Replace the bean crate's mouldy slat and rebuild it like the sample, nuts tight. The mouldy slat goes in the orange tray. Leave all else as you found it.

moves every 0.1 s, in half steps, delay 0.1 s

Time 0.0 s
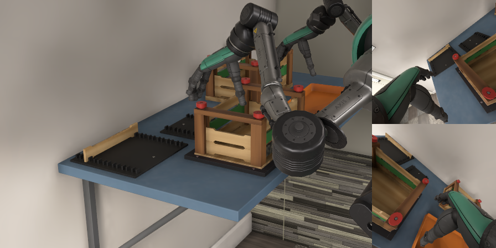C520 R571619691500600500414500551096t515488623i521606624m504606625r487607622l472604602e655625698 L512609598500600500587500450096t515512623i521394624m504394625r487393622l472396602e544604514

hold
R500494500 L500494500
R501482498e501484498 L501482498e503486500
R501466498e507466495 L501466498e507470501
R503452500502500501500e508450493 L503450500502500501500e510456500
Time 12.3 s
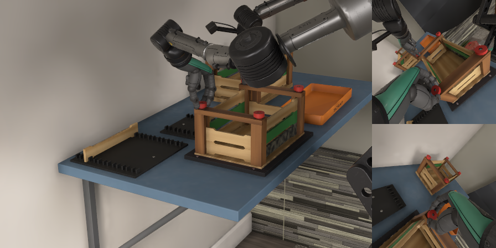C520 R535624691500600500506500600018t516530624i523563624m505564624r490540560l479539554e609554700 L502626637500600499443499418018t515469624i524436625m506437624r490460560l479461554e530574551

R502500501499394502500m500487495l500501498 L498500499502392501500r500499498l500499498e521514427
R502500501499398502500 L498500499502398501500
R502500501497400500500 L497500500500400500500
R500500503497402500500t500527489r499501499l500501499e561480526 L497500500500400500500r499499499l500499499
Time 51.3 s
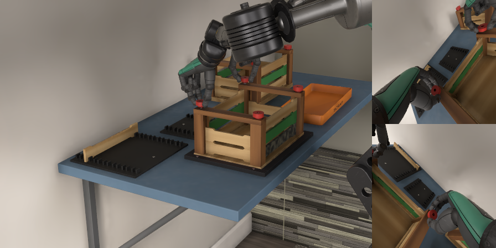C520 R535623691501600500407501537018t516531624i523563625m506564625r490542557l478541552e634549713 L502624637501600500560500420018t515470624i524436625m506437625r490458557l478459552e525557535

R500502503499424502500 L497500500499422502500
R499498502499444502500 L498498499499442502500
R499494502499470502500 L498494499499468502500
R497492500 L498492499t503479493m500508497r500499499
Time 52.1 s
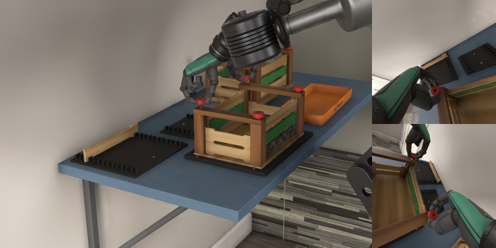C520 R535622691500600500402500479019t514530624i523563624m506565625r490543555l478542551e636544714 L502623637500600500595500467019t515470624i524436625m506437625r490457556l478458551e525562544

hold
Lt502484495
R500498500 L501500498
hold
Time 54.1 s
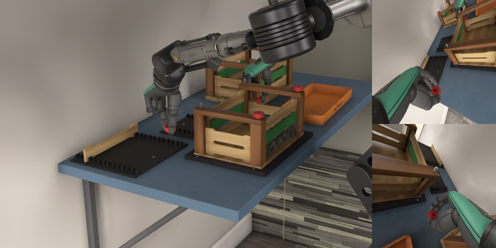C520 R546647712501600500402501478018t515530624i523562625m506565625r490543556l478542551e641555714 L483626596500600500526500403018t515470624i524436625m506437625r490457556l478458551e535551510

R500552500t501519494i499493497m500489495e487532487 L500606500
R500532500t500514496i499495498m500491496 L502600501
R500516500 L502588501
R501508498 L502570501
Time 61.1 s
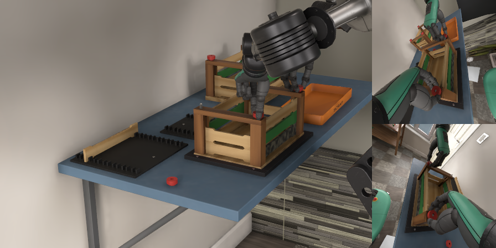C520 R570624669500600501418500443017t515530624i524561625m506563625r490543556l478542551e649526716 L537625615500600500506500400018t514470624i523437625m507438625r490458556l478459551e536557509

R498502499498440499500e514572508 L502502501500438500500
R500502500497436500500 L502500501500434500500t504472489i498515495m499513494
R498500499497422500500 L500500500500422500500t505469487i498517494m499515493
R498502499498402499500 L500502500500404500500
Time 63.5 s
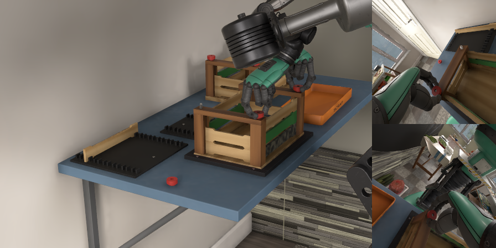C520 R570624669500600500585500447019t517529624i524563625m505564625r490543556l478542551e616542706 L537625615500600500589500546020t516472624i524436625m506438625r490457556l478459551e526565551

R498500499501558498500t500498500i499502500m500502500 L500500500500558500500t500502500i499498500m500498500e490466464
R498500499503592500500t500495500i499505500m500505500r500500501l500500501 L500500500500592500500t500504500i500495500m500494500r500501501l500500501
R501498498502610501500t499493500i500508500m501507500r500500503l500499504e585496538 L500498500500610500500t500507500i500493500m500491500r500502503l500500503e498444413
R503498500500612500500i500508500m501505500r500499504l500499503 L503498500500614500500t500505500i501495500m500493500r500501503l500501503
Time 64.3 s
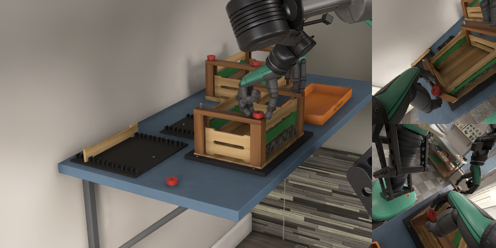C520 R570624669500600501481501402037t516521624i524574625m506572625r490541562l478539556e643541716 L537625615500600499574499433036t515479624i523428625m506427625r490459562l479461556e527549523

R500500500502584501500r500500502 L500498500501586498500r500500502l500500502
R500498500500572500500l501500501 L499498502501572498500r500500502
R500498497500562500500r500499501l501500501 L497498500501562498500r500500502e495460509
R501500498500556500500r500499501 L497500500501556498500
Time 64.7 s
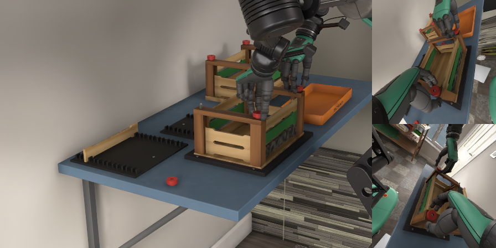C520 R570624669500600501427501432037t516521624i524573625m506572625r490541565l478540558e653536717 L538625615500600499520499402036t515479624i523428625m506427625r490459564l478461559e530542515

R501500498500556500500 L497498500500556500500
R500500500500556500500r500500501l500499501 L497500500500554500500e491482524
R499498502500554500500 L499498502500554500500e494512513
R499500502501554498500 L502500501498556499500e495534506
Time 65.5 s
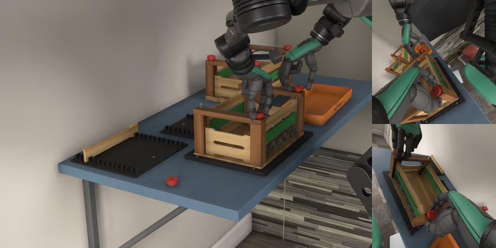C520 R570624669501600500401501513037t515521624i524573625m506572625r490540566l479539560e656544717 L537625615499600499438499422036t515479624i523428625m506427625r490459566l478461559e526542523

R499500502503614500500e394542481 L499498502500614500500e476512596
R500500500503614500500 L499498502500614500500
R501500498503612497500e398548461 L500500500500614500500e490500602
R501500498503610497500 L500500500499612502500
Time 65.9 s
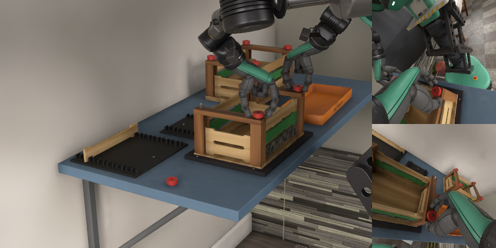C520 R570624669499600500441500581037t515521624i524573625m506572625r490540566l479539560e637553713 L537625615500600501400500492036t515479624i523428625m506427625r490459566l478461559e522545542

R501500498503596497500e431534462 L498498499497596503500
R503502497501556498500 L498500499497556503500
L498500499499520502500
R501500498
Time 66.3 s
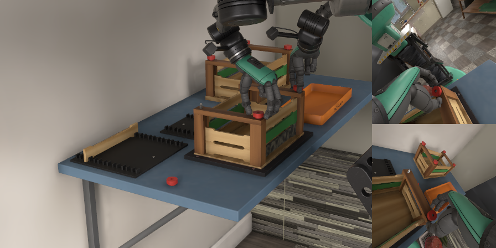C520 R570624669499600500501500600037t516521624i524573625m506572625r490540566l479539560e623560707 L537625615501600500415501553036t515479624i523428625m506427625r490459566l478461559e522545557

hold
Rt499503500i500496500m500496500 Lt500497500i500504500m500503500
Rt500509500i500490500m500491500 Lt500491500i500509500m500509500
Rt500511500i500488500m500489500 Lt500489500i500511500m500511500
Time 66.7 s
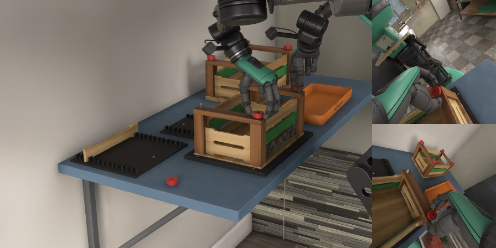C520 R570624668500600500502500600035t515521624i524572625m506571625r490540566l479539560e623560707 L537625615500600500416500555035t515478624i523429625m506428625r490459566l478461559e522545557

Rt500510500i500494500m500495500 Lt500498500i500502500m500501500
Rt500499500 Lt501491497i499504498m500503498r500500498l501500499
Rt501508497i499496498m500495497r500500498l500501499 L498500499t502482494i499508497m500507497r500500497l501500497
Rt501515495i498492497m500491496r500500497l501500497
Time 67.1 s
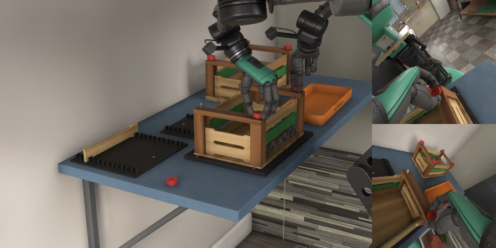C520 R570624669500600500502500600021t515528625i524563626m506564626r490540566l479539560e623560707 L537625615500600500416500555023t515473624i524435626m506434625r490459566l478461559e522545557

Lt501486496m500506498r500500497
Rt501516496i499492498m500491497r500500497l501501497 Lt501486496m500507498r500500497l501500498
Rr500500497l501500497 Lt501485496l501499498
R503498500500492500500 L500500500500492500500t502484495i498508498m499508497r500500497l500499498
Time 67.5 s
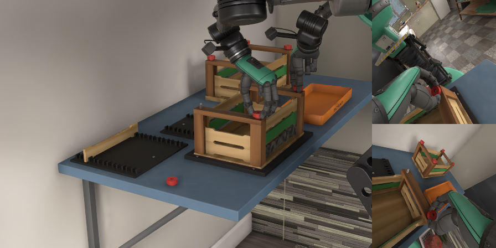C520 R570624669500600500502500600019t516529624i524562625m506563625r490540563l479539557e623560707 L537625615500600500416500555019t515470624i524437625m506435625r490460562l479461556e522545557

R502498501500468500500r500500497l500500498 L500500500500468500500t502483495l500500498e499496476
R500498500500440500500t500516495l500500498 L501500498500438500500r500499497l500500498
R501498498498414499500t500517494m499491496r500500497l500500498e553458533 L501500498500412500500t502481494i499510497m500509497l500499498
R501500498497396500500t500518494l500501498 L501500498500396500500t502479493i499511496m500510496
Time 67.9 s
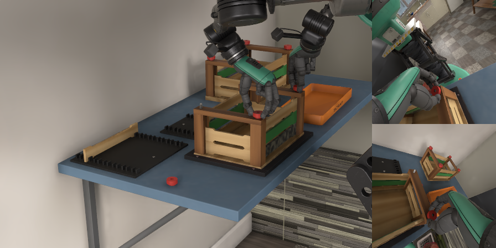C520 R570624669500600500479500598019t516529624i524561625m507563625r491540560l479539554e626557709 L536625615500600500406500534019t515470624i523437625m505435624r490459559l479460553e522545552

R501500498497388500500t501520494i498491497m499490496r499501498e596448537 L500500500502388501500r499499498l500499499e511494401
R503498500499386502500t501522492i498490496m500489495 L500500500502386501500t503479493l500499499
R503498500499386502500l500501499 L500500500500386500500r500499499e524486404
R503500500496392502500r500501499 L500500500500390500500
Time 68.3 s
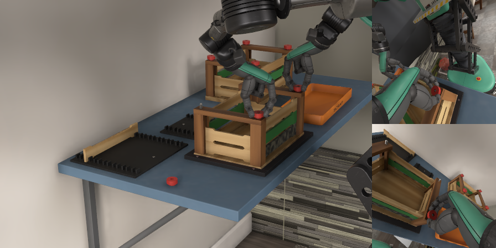C520 R570624669501600500417501555018t516529624i524562625m506563625r490541557l479540552e644547716 L537625615500600499409499458018t515469624i525437625m506436624r490458556l478459552e524545533

R500500500496406502500m499488495l500501499e560468502 L500500500502406501500
R500498500496420502500 L500500500502422501500
R500498500497430500500r500502499 L498500499502430501500
R500498500497438500500e487458500 L500500500500436500500
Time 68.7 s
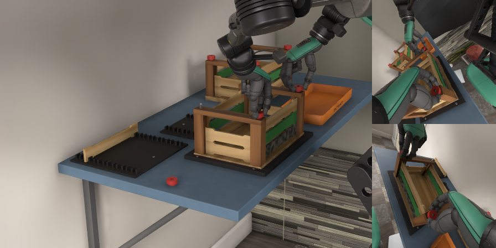C520 R570624669501600501401501489018t516530624i524562625m506564625r490542556l478541551e658541717 L537625615500600499457499410018t515469624i525437625m505436624r490458556l478458551e528541519

R500498500499446502500 L500500500500444500500e513512474
R500498500499450502500t500518495i498491498m500489496 L500500500500448500500
R499498502500450500500t500514496i499493498m500491497e474480497 L500500500502448501500e515534479
R497500500500446500500e489518501 L499500502502446501500e514542483
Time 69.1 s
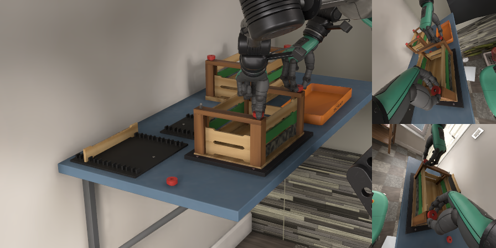C520 R570624669500600500414500450018t516530624i524562625m506563625r490543556l478542551e654532717 L537625615500600499498499400018t515469624i525437625m505436624r490458556l478458551e531543514

R499500502500438500500t500518494i499492497m500490496e497548503 L499500502500438500500e512548492
R499500502499432502500t500521493i498492497 L499500502500432500500
R500500500497424500500t500523492i498490497m500489495 L497500500502424501500
R500500500498408499500 L497500500502408501500
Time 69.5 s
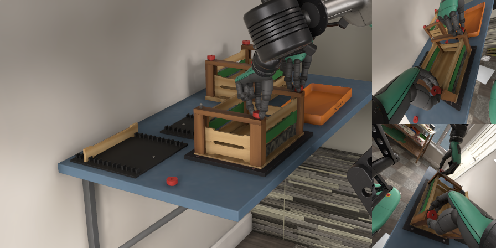C520 R570624669500600501442500419018t516529624i524562625m506563625r490543556l478542551e651538717 L537625615500600499540499408018t515469624i525437625m505436624r490458556l478458551e533552513

R500500500500394500500 L497500500501394498500
R500500500500388500500e410518481 L497500500501386498500i497512496r499499500
R498500499498386499500 L497500500500386500500
R498500499498384499500e401504466 L496500499499386502500e492558609
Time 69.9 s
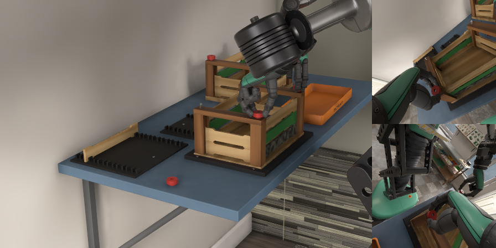C520 R570624669499600501509501400018t516529624i524561625m507563625r490543556l478542551e637543715 L537625615501600501590499457018t516469624i525437625m505436624r490458556l478458551e530562525

R498500499498390499500 L497500497497392500500e498546604
R498500499501408498500 L498500499498408499500e485494596
R498498499501430498500 L498500499498432499500e474452577
R498498499501462498500 L497500497497464500500
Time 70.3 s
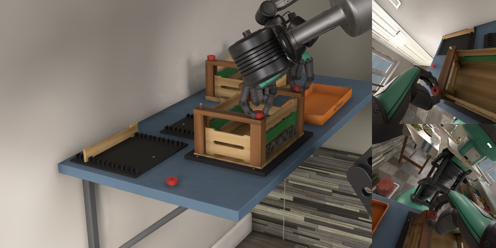C520 R570624669500600499575500434018t516529624i524562625m507563625r490543556l478542551e620543708 L537625615500600501595499531018t516470624i524437625m505436624r490457556l478458551e528569546

Le493482518
L497500497498498499500
hold
hold
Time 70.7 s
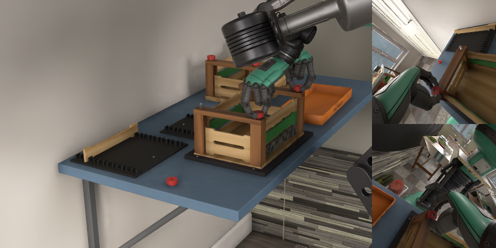C520 R570624669500600500585500447018t516530624i524562625m507563625r490543556l478542551e617543706 L537625615500600500589500546018t516470624i524437625m505436624r490457556l478458551e526564552

Rt500514496i499493498m499492497 L500498497t501485496i499507498m501506498
Rt500503499i500498499m500498499 L501498496500502500500t500497499i500502499m500501499
R501498498502510501500t500499500i500501500m500501500 L501498496500512500500t500501500i500499500m500499500
R501498498502528501500t500498500i500501500m500501500 L500498497500528500500t500501500m499499500
R501498498500562500500t500498500i499502500m500501500 L500498497500562500500t499501500i499498500m500498500e490464461
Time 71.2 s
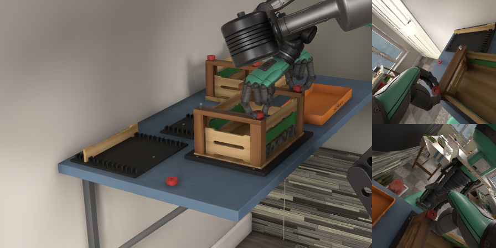C520 R570624669500600500584500445021t516528624i525563625m507565626r490543556l478542551e617543707 L537625615500600500590500544021t516471624i525436625m505436624r490457556l478458551e526564551

R501498498501592498500t500498500i499502500m500502500e565502531 L501500498498594499500t499502500i500498500m500497500
R500498500501608498500t500494500i499509499m500507499r500499502l500499501 L501500498498610499500t499506500i500494500m500494500r500501502l500501501
R500498500500612500500i499509499r500496503l500498505e595494533 L501500498500614500500t499506500i500494501m501495501r500500504l500500503
R503500500500614500500i500506500m500505500r500499505l500499504 L501498498500616500500m501496501r500502506l500501503
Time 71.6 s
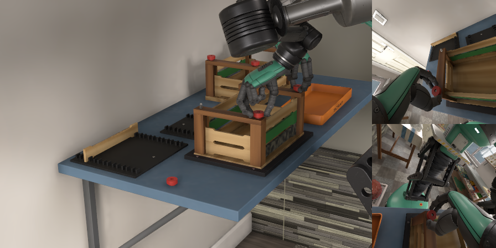C520 R570624669500600501539500408027t516525624i524567625m507568625r490543556l478541551e629543712 L537625615501600499599499487027t516475624i524433625m505432624r490457557l478458551e524555539

R503500500500612500500t499499500r500499503l501498504e595486520 L501498498500616500500t500502500r500501503l501502506e530454396
R503500500500604500500r500501505l501499504 L501498498502608501500i500499500r500500502
R500500500502596501500l501499504 L501500498501598498500r500502503l500500503
R500500500502586501500l500501503 L500500500501588498500l500500502e513464472
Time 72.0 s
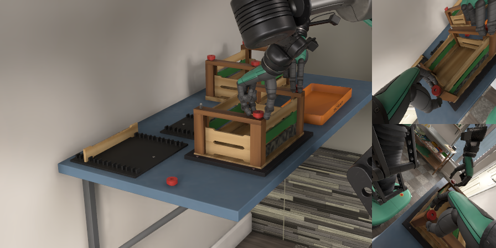C520 R570624669501600500462501408036t515521624i524573625m507573625r490541561l479539556e648541717 L537625615500600499559499420036t515479624i524429626m506428625r490459562l478461557e529546519

R501500498500572500500r500500502l500500501 L499498502501574498500r500501503
R501500498498564499500l500500501 L497496500501566498500e494454511
R501498498500562500500 L497498500501562498500
R500498500500558500500r500499501 L496498502500558500500t500499500r500500501e488464524
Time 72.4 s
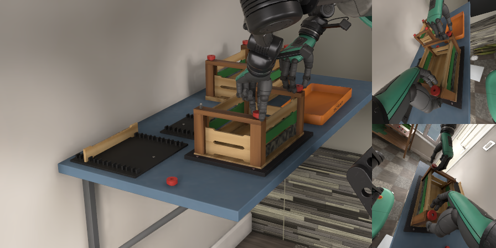C520 R570624669500600500419501441036t515522624i524573625m507573625r490541565l478539559e656537717 L538625615500600499507499400036t515479624i524428626m506428625r490460565l478461559e530538516

R500500500500556500500 L499500502500556500500e493498515
R500500500501556498500 L500498500501556498500e496522505
R497498500503556500500 L500498500501556498500e496536505
R497500500503568500500 L500500500500570500500e491542521
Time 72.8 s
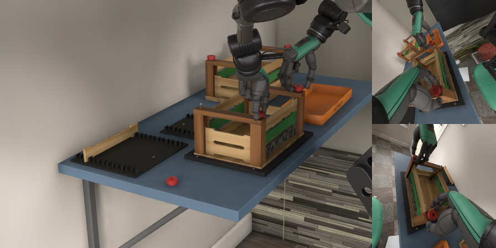C520 R571624669501600500402501479036t515522624i524573625m507573625r490540566l479539560e659541717 L537624615500600499467499406035t515479624i524428626m506428625r490460566l478461559e528536520

R499500502503592500500 L502500501500592500500
R499500502502608501500 L502498501501608498500
R499500502502614501500 L500498503501614498500
R498500499501614498500e390544478 L499500502500614500500e478508598
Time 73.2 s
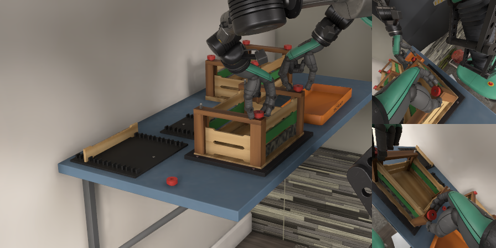C520 R570624669500600500408500539036t515522624i524573625m507573625r490540566l479539560e652548716 L537624615499600500419499442035t515478624i524428626m506428625r490460566l478461559e525544528

R500500500503612497500 L500500500500614500500
R500500500504612498500 L498500499499614502500e491498601
R501500498503610497500e413538458 L500500500499610502500
R503500497503580497500e435516469 L498498499499582502500
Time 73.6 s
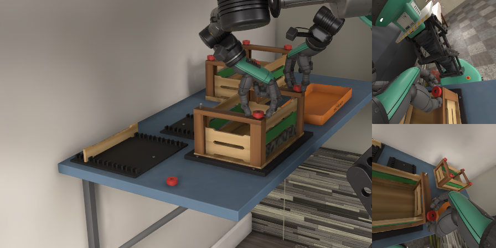C520 R570624669499600499456500590036t515522624i524573625m507573625r490540566l479539560e631558711 L537624615501600501401501510035t515478624i524428626m506428625r490460566l478461559e522545548

R501500498503538497500 L498500499497540503500
R501500498 L498502499497510503500
hold
hold
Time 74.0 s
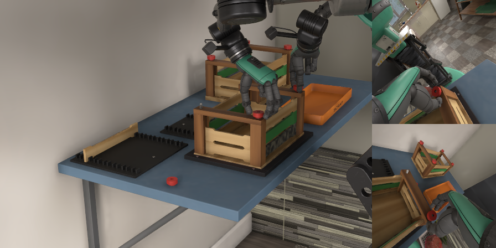C520 R570624669500600500502500600036t515522624i524573625m507573625r490540566l479539560e623560707 L537624615500600500416500555035t515478624i524428626m506428625r490460566l478461559e522545557

hold
R500502500t500502501i500497500m499496500 Lt500497500i500504500m500503500
Rt500508501i500491500m499491500 L499500502t500491500i500510500m500509500
Rt500511500i500488500m500488500 Lt500496500i500504500m500503500
R500500500499496502500t500504499i500498499m500498499 L500500500500496500500t500493499i499504499m500503499r500499499
